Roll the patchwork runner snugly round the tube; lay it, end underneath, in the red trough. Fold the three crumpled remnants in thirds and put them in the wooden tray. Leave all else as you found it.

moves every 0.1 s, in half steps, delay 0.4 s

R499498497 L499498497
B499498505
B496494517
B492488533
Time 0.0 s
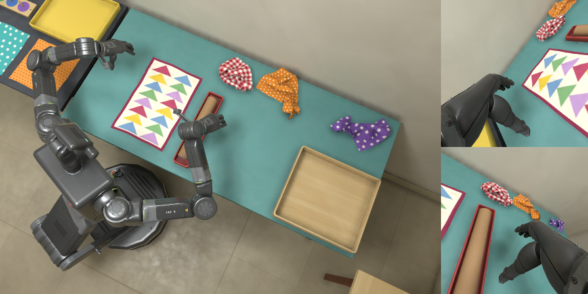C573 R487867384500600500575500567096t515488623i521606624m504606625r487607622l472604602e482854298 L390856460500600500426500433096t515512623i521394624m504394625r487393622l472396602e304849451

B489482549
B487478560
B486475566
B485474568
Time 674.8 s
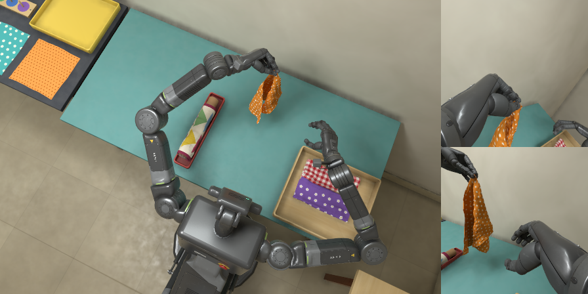C573 R584822362455575548532463587046t514516624i521577626m504577625r488577622l472579610e633833257 L546780406577556469451521415000t513460625i521450625m503452626r487453622l472451609e437799368

hold
hold
hold
hold
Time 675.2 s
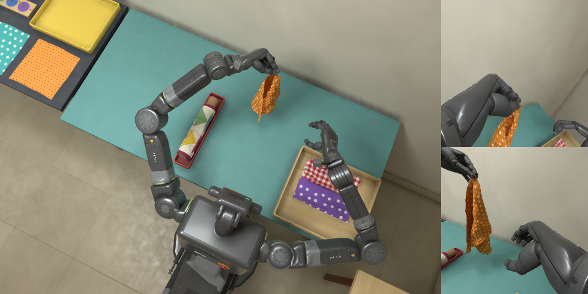C573 R584822362455575548532463587046t514516624i521577626m504577625r488577622l472579610e633833257 L546780406577556469451521415000t513460625i521450625m503452626r487453622l472451609e437799368

hold
hold
hold
hold
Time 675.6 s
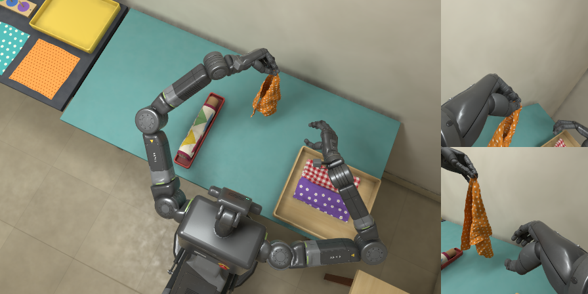C573 R584822362455575548532463587046t514516624i521577626m504577625r488577622l472579610e633833257 L546780406577556469451521415000t513460625i521450625m503452626r487453622l472451609e437799368

hold
hold
hold
hold
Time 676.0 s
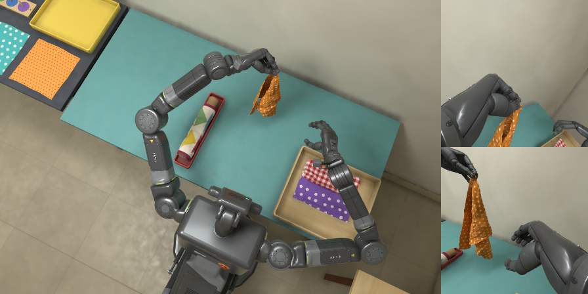C573 R584822362455575548532463587046t514516624i521577626m504577625r488577622l472579610e633833257 L546780406577556469451521415000t513460625i521450625m503452626r487453622l472451609e437799368

hold
hold
hold
hold
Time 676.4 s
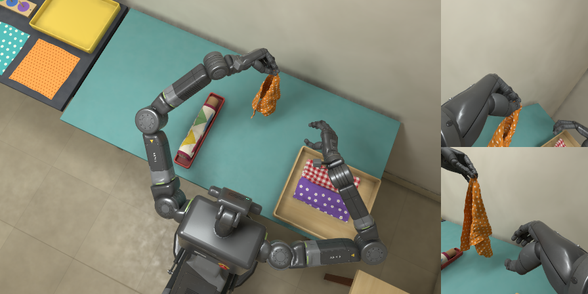C573 R584822362455575548532463587046t514516624i521577626m504577625r488577622l472579610e633833257 L546780406577556469451521415000t513460625i521450625m503452626r487453622l472451609e437799368

hold
hold
hold
hold
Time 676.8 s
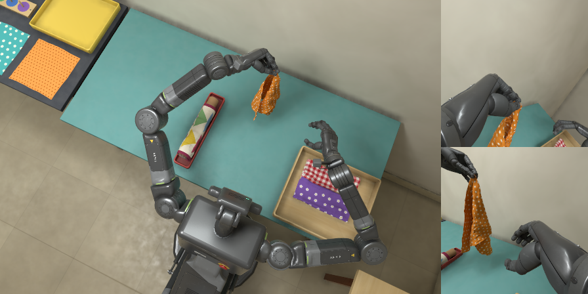C573 R584822362455575548532463587046t514516624i521577626m504577625r488577622l472579610e633833257 L546780406577556469451521415000t513460625i521450625m503452626r487453622l472451609e437799368

hold
hold
hold
hold
hold
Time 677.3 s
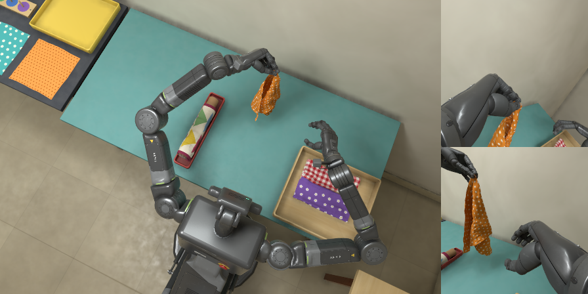C573 R584822362455575548532463587046t514516624i521577626m504577625r488577622l472579610e633833257 L546780406577556469451521415000t513460625i521450625m503452626r487453622l472451609e437799368

hold
hold
hold
hold
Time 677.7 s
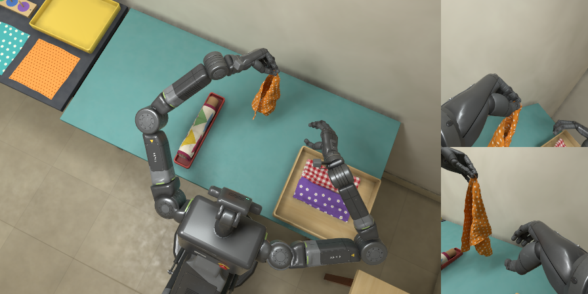C573 R584822362455575548532463587046t514516624i521577626m504577625r488577622l472579610e633833257 L546780406577556469451521415000t513460625i521450625m503452626r487453622l472451609e437799368

hold
hold
hold
hold
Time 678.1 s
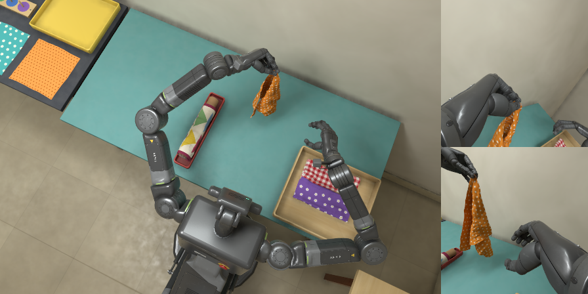C573 R584822362455575548532463587046t514516624i521577626m504577625r488577622l472579610e633833257 L546780406577556469451521415000t513460625i521450625m503452626r487453622l472451609e437799368

B499502500
B496507500
B492514500
B489520500
B486526500
B484531500
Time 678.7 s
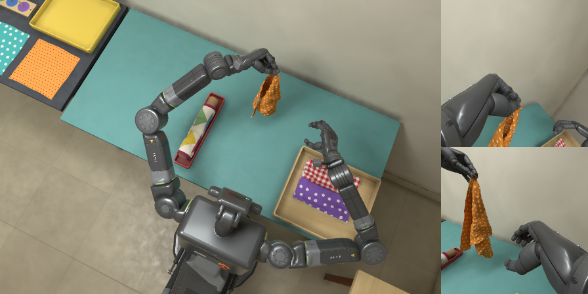C573 R584822362455575548532463587046t514516624i521577626m504577625r488577622l472579610e633833257 L546780406577556469451521415000t513460625i521450625m503452626r487453622l472451609e437799368

B481536500
B478541499
B476544499
B474549500
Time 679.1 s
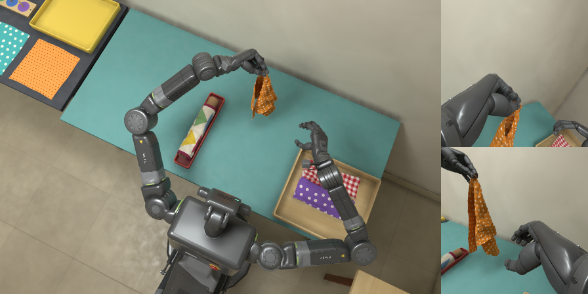C573 R573822361455575548531463587046t514516624i521577626m504577625r488577622l472579610e624832256 L535779405577556469451521415000t513460625i521450625m503452626r487453622l472451609e427799367

B472552500
B470556500
B468559499
B467561499
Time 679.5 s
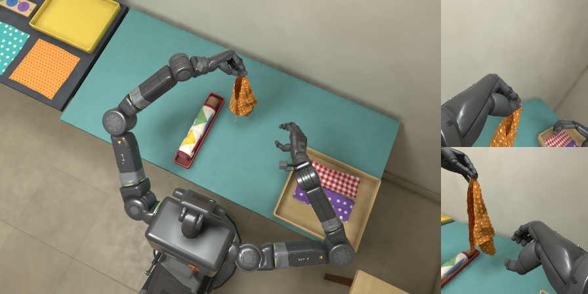C573 R553822360455575549532463587046t514516624i521577626m504577625r488577622l472579610e604833255 L515780404577556469451521416000t513460625i521450625m503452626r487453622l472451609e408799366

B467563500
B466563500
B466564500
B465565499
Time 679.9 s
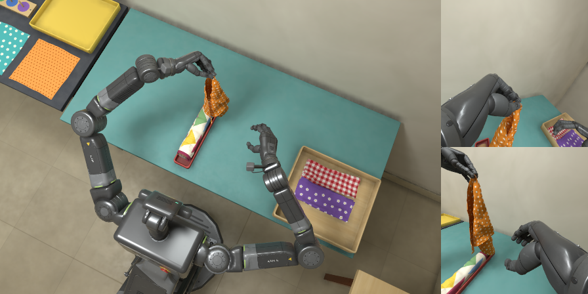C573 R525822359455575549532463587046t514516624i521577626m504577625r488577622l472579610e577833254 L487780402577556469451521416000t513460625i521450625m503452626r487453622l472451609e381799365

B466564499
B466563499
B467562500
B468560500
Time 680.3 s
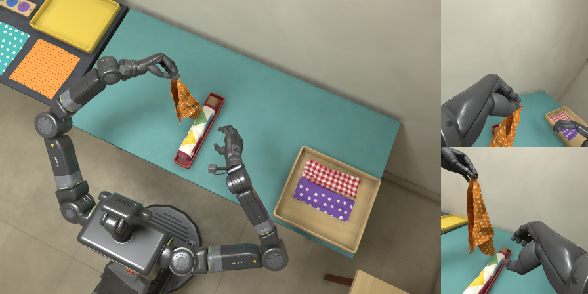C573 R493822357455575549532463587046t514516624i521577626m504577625r488577622l472579610e546833252 L456780401577556469451521416000t513460625i521450625m503452626r487453622l472451609e350799363

B470556500
B471554500
B473550500
B475546499
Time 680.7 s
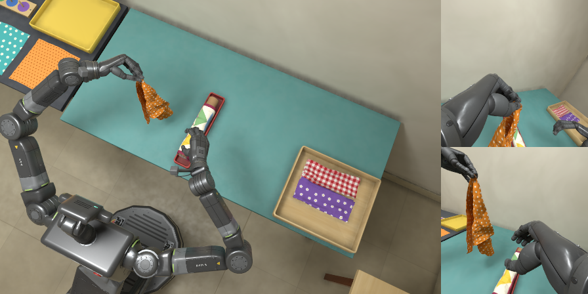C573 R462822356455575549532463587046t514516624i521577626m504577625r488577622l472579610e515833250 L425780399577556469451521416000t513460625i521450625m503452626r487453622l472451609e319799362

B478541499
B481536500
B483532500
B485527500
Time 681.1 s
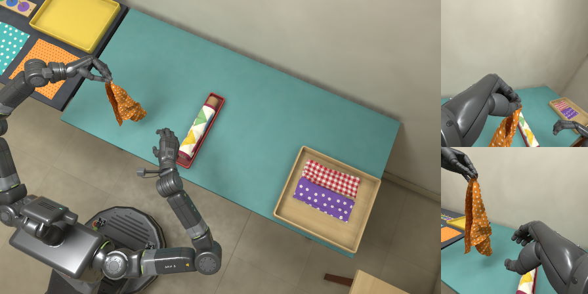C573 R436822354455575549532463587046t514516624i521577626m504577625r488577622l472579610e488833249 L398780398577556469451521416000t513460625i521450625m503452626r487453622l472451609e292799361

B488521500
B492515500
B495509500
B498504500
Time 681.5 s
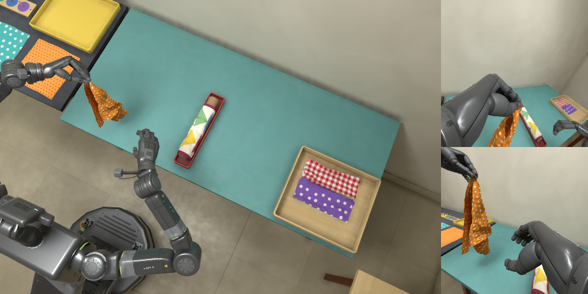C573 R419822354455575549532463587046t514516624i521577626m504577625r488577622l472579610e469833248 L381780398577556469450521416000t513460625i521450625m503452626r487453622l472451609e274799360

hold
hold
hold
hold
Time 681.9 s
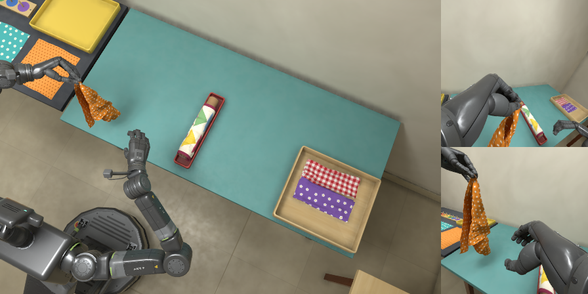C573 R412822353455575549532463587046t514516624i521577626m504577625r488577622l472579610e461833248 L374780397577556469450521416000t513460625i521450625m503452626r487453622l472451609e266799360

R495496497
hold
hold
hold
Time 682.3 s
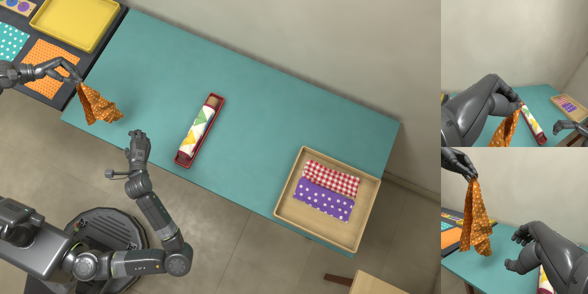C573 R413822353455575549532463587046t514516624i521577626m504577625r488577622l472579610e461833248 L375780397577556469450521416000t513460625i521450625m503452626r487453622l472451609e266799360

hold
hold
hold
hold
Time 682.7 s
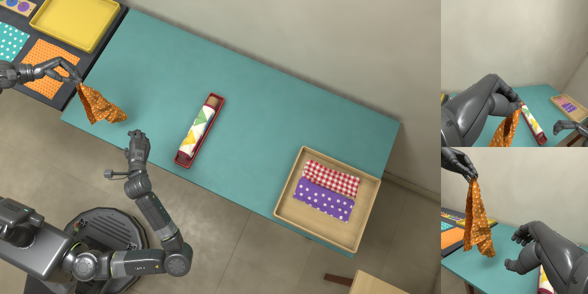C573 R413822353455575549532463587046t514516624i521577626m504577625r488577622l472579610e461833248 L375780397577556469450521416000t513460625i521450625m503452626r487453622l472451609e266799360

hold
hold
hold
hold
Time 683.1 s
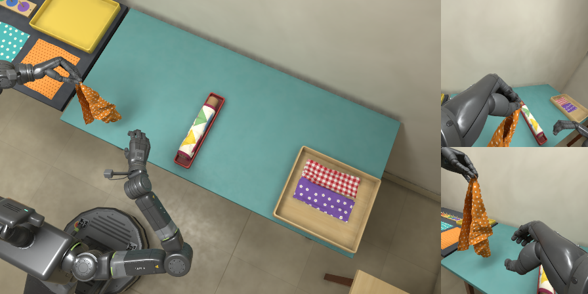C573 R413822353455575549532463587046t514516624i521577626m504577625r488577622l472579610e461833248 L375780397577556469450521416000t513460625i521450625m503452626r487453622l472451609e266799360

hold
hold
hold
hold
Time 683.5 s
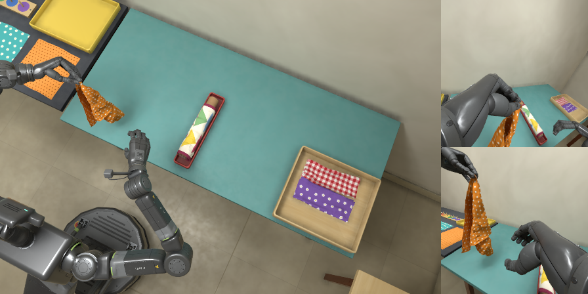C573 R413822353455575549532463587046t514516624i521577626m504577625r488577622l472579610e461833248 L375780397577556469450521416000t513460625i521450625m503452626r487453622l472451609e266799360

hold
hold
hold
hold
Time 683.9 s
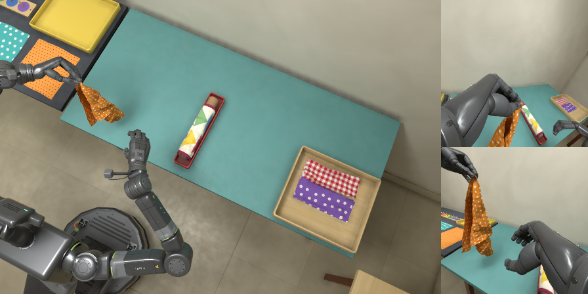C573 R413822353455575549532463587046t514516624i521577626m504577625r488577622l472579610e461833248 L375780397577556469450521416000t513460625i521450625m503452626r487453622l472451609e266799360

hold
hold
hold
hold
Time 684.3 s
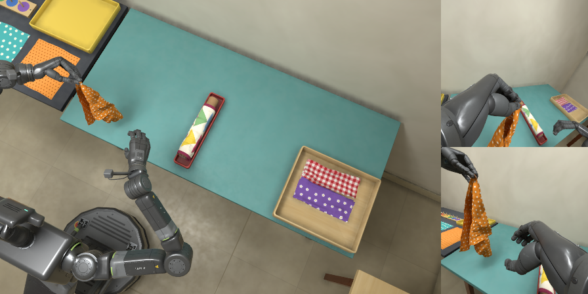C573 R413822353455575549532463587046t514516624i521577626m504577625r488577622l472579610e461833248 L375780397577556469450521416000t513460625i521450625m503452626r487453622l472451609e266799360

R497504501501500503500 L497500496500504500500
R498510504499498506500 L496502495500508500500
R501520507500496509500 L496506495500512500500
R502524510500494513500 L494506494502514501500
